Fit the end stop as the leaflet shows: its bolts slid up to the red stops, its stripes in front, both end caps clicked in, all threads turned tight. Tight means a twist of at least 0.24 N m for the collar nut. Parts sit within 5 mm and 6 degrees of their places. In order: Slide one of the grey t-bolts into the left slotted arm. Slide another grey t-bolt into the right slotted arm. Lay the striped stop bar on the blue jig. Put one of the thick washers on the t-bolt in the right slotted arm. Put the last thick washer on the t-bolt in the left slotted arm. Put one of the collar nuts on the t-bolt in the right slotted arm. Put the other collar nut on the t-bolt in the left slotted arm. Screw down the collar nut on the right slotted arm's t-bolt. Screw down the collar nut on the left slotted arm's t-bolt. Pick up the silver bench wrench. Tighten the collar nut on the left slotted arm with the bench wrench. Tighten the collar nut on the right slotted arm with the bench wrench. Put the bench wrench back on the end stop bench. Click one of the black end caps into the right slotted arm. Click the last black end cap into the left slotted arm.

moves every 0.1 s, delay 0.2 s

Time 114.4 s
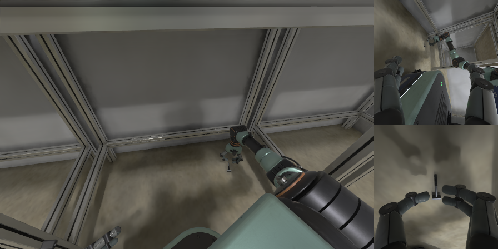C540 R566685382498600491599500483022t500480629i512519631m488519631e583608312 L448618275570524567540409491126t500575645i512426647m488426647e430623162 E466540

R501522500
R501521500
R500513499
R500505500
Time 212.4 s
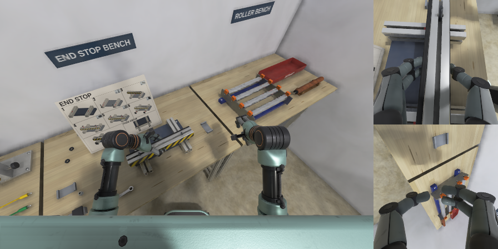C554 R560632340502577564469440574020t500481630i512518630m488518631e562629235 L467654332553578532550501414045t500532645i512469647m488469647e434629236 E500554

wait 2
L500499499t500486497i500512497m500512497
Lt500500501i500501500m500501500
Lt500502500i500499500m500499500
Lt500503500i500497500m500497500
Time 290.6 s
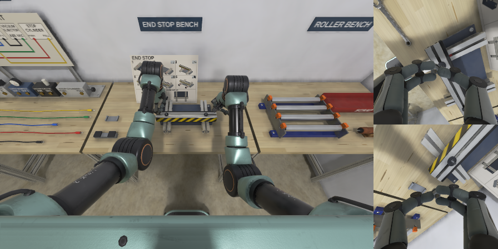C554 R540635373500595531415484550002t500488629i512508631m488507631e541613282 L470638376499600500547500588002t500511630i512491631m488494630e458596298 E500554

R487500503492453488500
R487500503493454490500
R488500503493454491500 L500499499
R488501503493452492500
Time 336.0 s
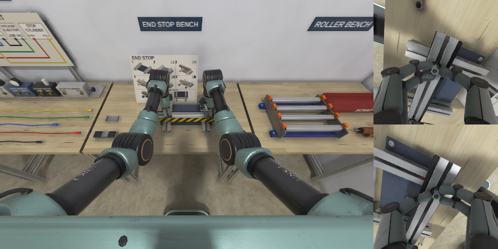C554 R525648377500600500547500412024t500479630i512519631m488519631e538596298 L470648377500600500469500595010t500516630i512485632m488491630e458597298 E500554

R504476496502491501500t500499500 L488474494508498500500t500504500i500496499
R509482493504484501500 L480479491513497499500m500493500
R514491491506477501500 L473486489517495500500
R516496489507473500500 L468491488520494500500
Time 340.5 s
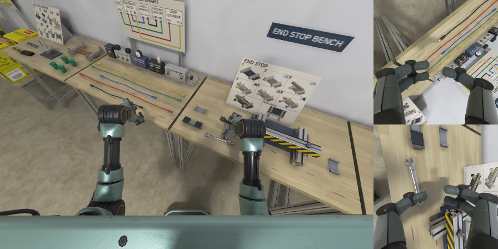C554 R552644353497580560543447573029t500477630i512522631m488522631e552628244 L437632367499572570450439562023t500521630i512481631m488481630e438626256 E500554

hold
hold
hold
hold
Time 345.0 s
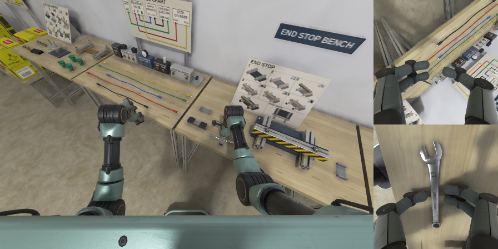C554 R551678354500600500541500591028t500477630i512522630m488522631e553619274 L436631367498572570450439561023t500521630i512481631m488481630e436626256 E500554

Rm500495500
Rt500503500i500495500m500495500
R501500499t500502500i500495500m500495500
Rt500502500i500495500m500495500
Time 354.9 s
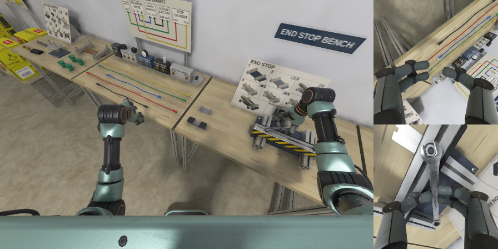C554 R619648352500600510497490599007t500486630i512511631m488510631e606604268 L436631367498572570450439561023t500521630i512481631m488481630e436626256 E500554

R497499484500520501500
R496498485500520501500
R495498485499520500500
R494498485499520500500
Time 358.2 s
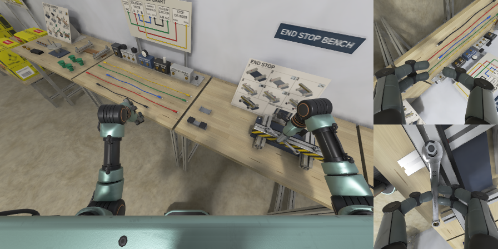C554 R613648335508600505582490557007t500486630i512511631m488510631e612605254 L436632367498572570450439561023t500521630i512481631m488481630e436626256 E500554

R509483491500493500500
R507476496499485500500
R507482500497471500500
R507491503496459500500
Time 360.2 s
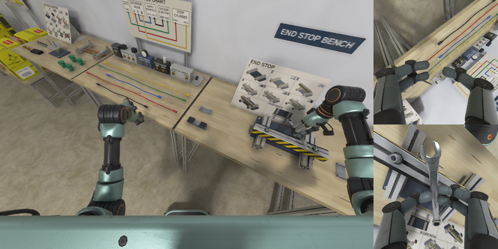C554 R631641339494600496406493466007t500486630i512510631m488510631e616596265 L436631367498572570450439561023t500521630i512481631m488481630e436626256 E500554

R503507501501472502500i500491494
R501514499501486501500
R501516498501495500500
R501514498500498500500
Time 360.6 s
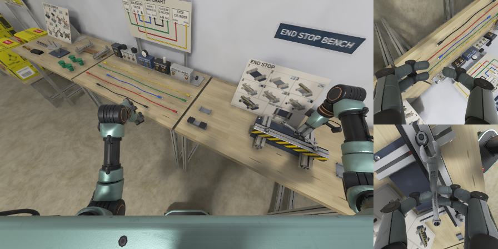C554 R633644340493600495423491437007t500486630i512510631m488510631e615596267 L436631367498572570450439561023t500521630i512481631m488481630e436626256 E500554

R499507498
hold
R499498499
hold
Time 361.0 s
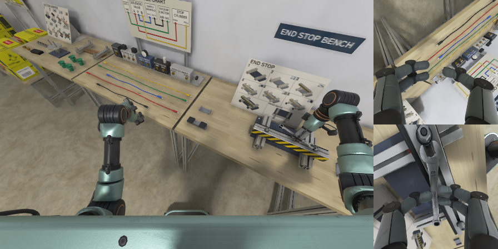C554 R633648340493600494424491436007t500486630i512510631m488510631e614597267 L436631367498572570450439561023t500521630i512481631m488481630e436626256 E500554

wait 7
R501499499500502500500
R502499500500504500500
R503498500500505500500
R503498500500505500500
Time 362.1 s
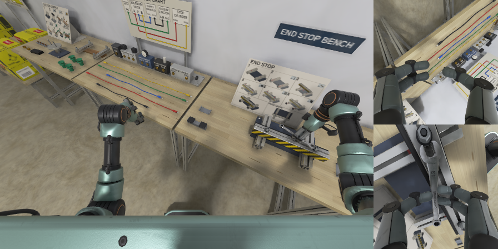C554 R634648340493600494421491439007t500486630i512510631m488510631e614597267 L436631367498572570450439561023t500520630i512481631m488481630e436626256 E500554

R504498499500504500500
R504498498
R503498496501501499500
R503499496
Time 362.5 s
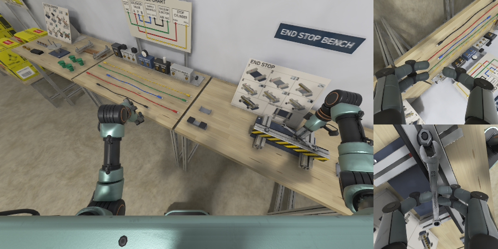C554 R636648340492600495419491442007t500486630i512510631m488510631e614596268 L436631367498572570450439561023t500521630i512481631m488481630e436626256 E500554

R503499495
R503498496
R503498495
R504498495
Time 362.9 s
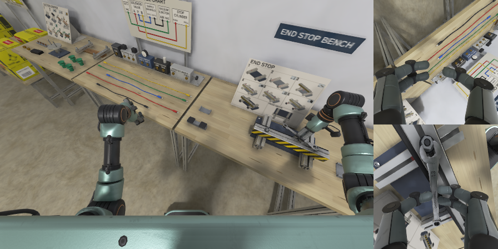C554 R637648339493600496418492443007t500486630i512510631m488510631e616596266 L436631367498572570450439561023t500521630i512481631m488481630e436626256 E500554

R504498494
R503499495
R502499496
hold
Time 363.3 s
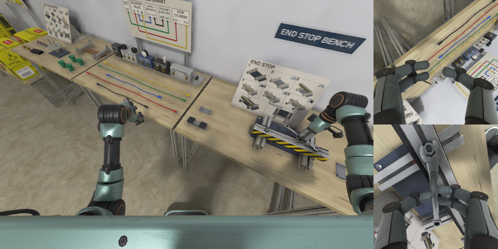C554 R638648338493600495418492443007t500486630i512510631m488510631e617595265 L436631367498572570450439561023t500521630i512481631m488481630e436626256 E500554

hold
R502498499500504500500
R504498501500509500500
R507498502500514500500
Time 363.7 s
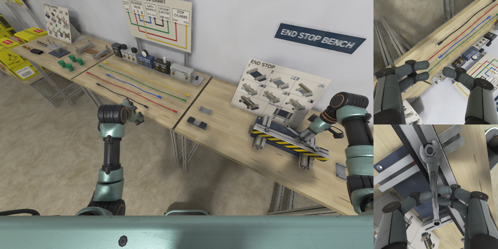C554 R639648338493600496417492444007t500486630i512510631m488510631e617595265 L436631367498572570450439561023t500521630i512481631m488481630e436626256 E500554

R510499503500518500500
R511498503500520500500
R512498502500521500500
R512498501500521500500
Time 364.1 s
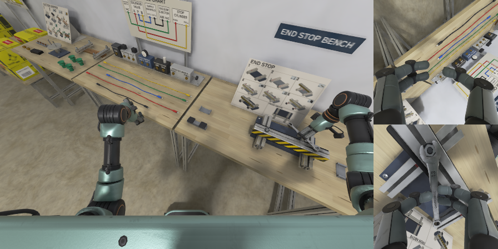C554 R642648340491600497407491464007t500486630i512510631m488510631e617594267 L436631367498572570450439561023t500521630i512481631m488481630e436626256 E500554

R512499500500521499500
R512499499500521499500
R512498498500521500500
R512498497500520500500
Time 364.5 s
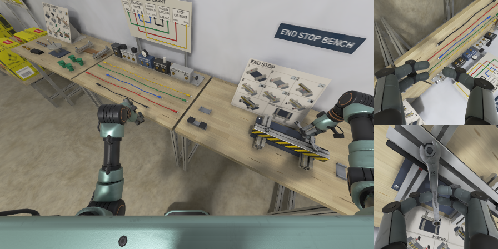C554 R648648341491600500400491496007t500486630i512510631m488510631e617592269 L436631367498572570450439561023t500521630i512481631m488481630e436626256 E500554

R512498497500520500500
R512498496499521499500
R512498495500521499500
R511498494500520500500
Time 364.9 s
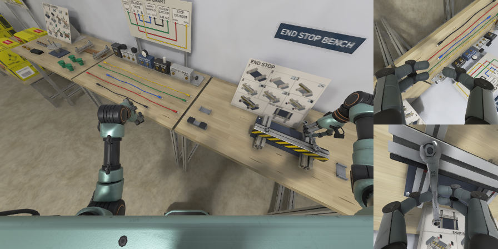C554 R653648341492600502403492525007t500486630i512510631m488510631e618590270 L436631367498572570450439561023t500520630i512481631m488481630e436626256 E500554

R511498493500520500500
R511498492500520500500
R511498491500521499500
R510498490500521500500
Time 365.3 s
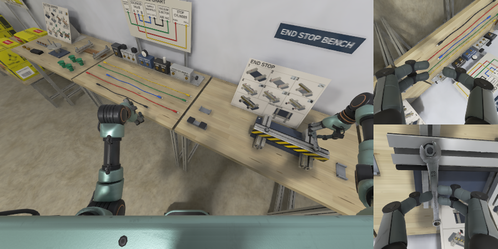C554 R657648340493600504413491548007t500486630i512511631m488510631e619589269 L436631367498572570450439561023t500521630i512481631m488481630e436626256 E500554

R509498490500520500500
R509498489500520500500
R508498488500521500500
R507498488500521500500
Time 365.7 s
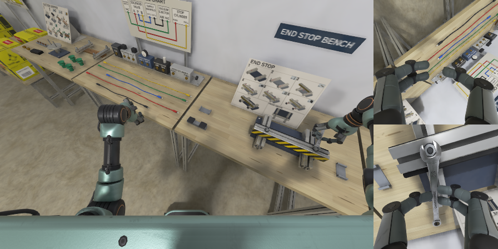C554 R661648337494600506430491571007t500486630i512511631m488510631e621588265 L436631367498572570450439561023t500521630i512481631m488481630e436626256 E500554

R506498487499521500500
R505498487499520500500
R505498486500520500500
R504498486500520500500
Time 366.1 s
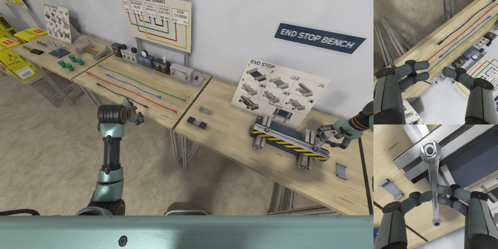C554 R664648332497600507456492590007t500486630i512511631m488510631e624587261 L436631367498572570450439561023t500521630i512481631m488481630e435626256 E500554

R503498485500520500500
R502498485500521500500
R501498485500520500500
R500498485500520500500
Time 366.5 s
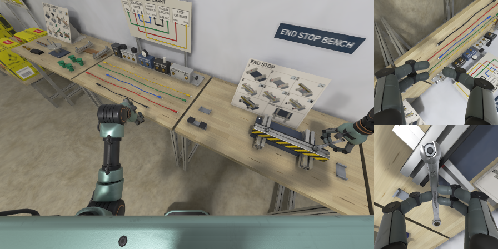C554 R666648328499600508484492598007t500486630i512511631m488510631e627584254 L436631367498572570450439561023t500521630i512481631m488481630e435626256 E500554

R500498486500520500500
R499498487500516500500
R498498490500512500500i500491495
hold
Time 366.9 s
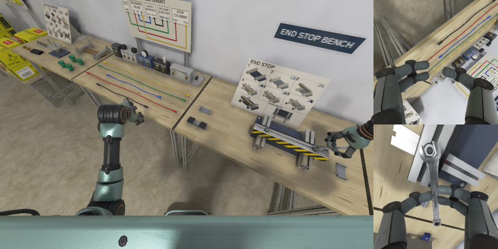C554 R667648324501600508506492599007t500486630i512511631m488510631e630581248 L436631367498572570450439561023t500521630i512481631m488481630e435626256 E500554

R498498496
hold
hold
hold
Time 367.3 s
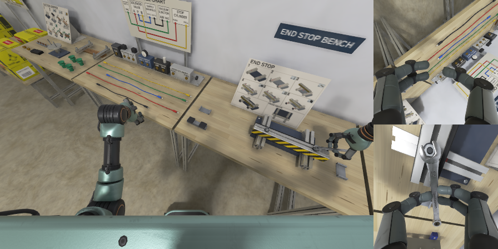C554 R667648323502600508512492599007t500486630i512511631m488510631e631579247 L436631367498572570450439561023t500520630i512481631m488481630e435626256 E500554

hold
hold
R498498499500497500500
R498498501500494500500
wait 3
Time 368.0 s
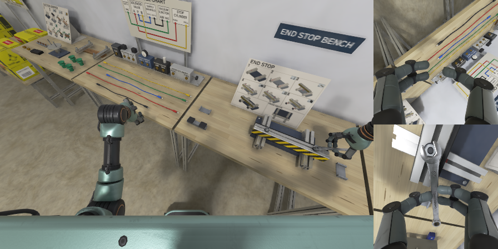C554 R667648324501600508507492599007t500486630i512511631m488510631e630580248 L436631367498572570450439561023t500521630i512481631m488481630e435626256 E500554

R498499499500499500500
hold
R498498498
hold
hold
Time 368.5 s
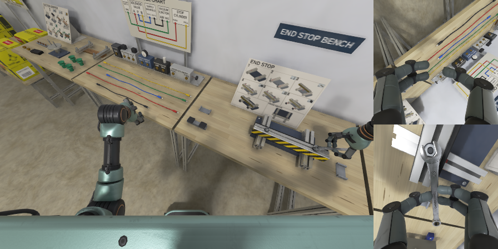C554 R667648324501600508506492599007t500486630i512511631m488510631e630581248 L436631367498572570450439561023t500521630i512481631m488481630e435626256 E500554

R503498499
R508498500
R513495501
R511491502500501500500
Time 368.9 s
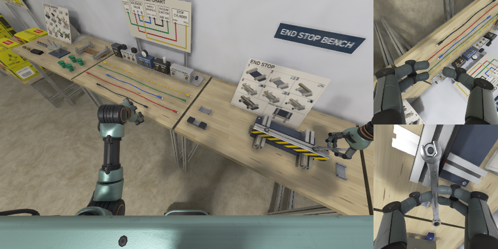C554 R668648324501600508506492599007t500486630i512511631m488510631e630581250 L436631368498572570450439561023t500521630i512481631m488481630e435626256 E500554

R501480502499505499500
R485472501498511498500
R465475500496517496500
R448483500495522495500
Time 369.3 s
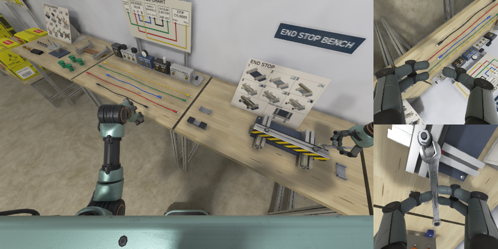C554 R669642325503600507514493599007t500486630i512510631m488510631e630579251 L436631367498572570450439561023t500520630i512481631m488481630e435626256 E500554

R440489501494521495500
R440491502493518496500
R442494503494516502500
R443498502495516508500
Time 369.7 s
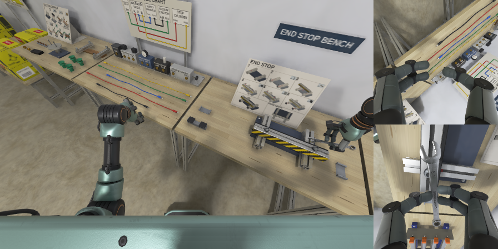C554 R651637326510599498538498593007t500486630i512510631m488510631e629583250 L436631368498572570450439561023t500521630i512481631m488481630e436626257 E500554

R445504500497515513500
R444510499499514517500
R446515497501510518500
R446518496503505517500
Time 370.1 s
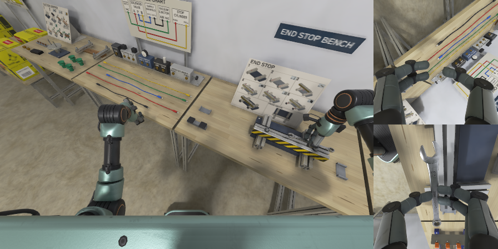C554 R625638327493599491558511581007t500486630i512510631m488510631e624591253 L436631367498572570450439561023t500521630i512481631m488481630e436626256 E500554

R447520495506499512500
R447521494508494507500
R447523493509489500500
R448525493510487495500
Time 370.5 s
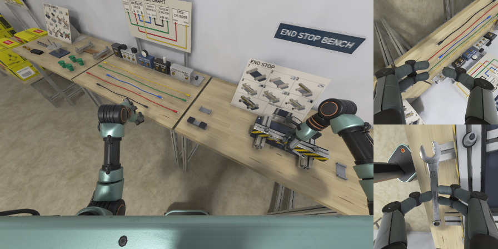C554 R605646326477597497557516580007t500486630i512510631m488510631e620598247 L436631367498572570450439561023t500521630i512481631m488481630e436626256 E500554

R457521494507491492500
R469516496503496491500
R474514497501498490500
R474515496501498490500
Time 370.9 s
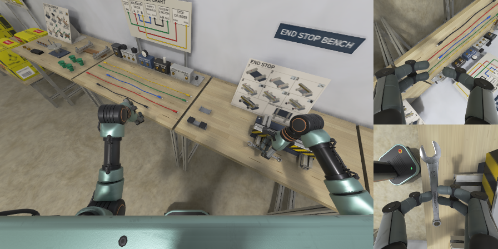C554 R586655324484599504546504589007t500486630i512510631m488510631e606613244 L436631368498572570450439561023t500520630i512481631m488481630e436626256 E500554

R468517493501500490500
R465519490502501490500
R471515490502501492500
R481509493502500494500
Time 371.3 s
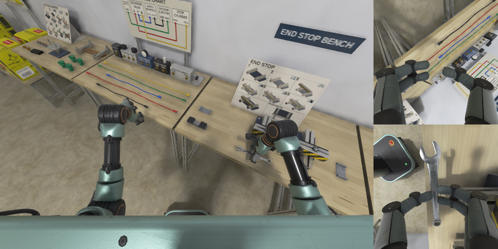C554 R573664321499600506545495589007t500486630i512510631m488510631e581625241 L436631368498572570450439561023t500521630i512481631m488481630e436626256 E500554

R492504497
hold
hold
hold
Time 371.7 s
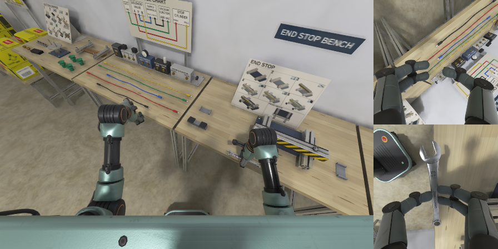C554 R569666320504600508545491589007t500486630i512510631m488510631e570628239 L436632368498572570450439561023t500521630i512481631m488481630e437626257 E500554

hold
hold
B500504501
B501516502
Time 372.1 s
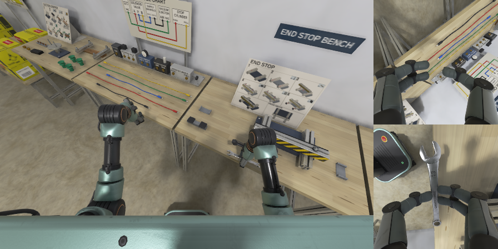C554 R569666320504600508545491589007t500486630i512510631m488510631e570628238 L436631368498572570450439561023t500520630i512481631m488481630e436626256 E500554

B503531503
B503540503
B503536503
B502523502
